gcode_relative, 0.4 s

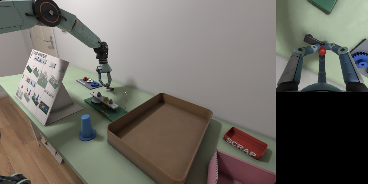R 640 -76 50, -6 -23 -97, 24 94 -23, 13, tips 0 -13 145, 12 7 146, -13 8 146. Base. Camera -2 -637 403, 81 39 -43, 47 -88 8

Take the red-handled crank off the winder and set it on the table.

G91 G1 X-1.1 Y-0.6 Z-18.6 A0.9 B-0.4 C0.0 S35.6
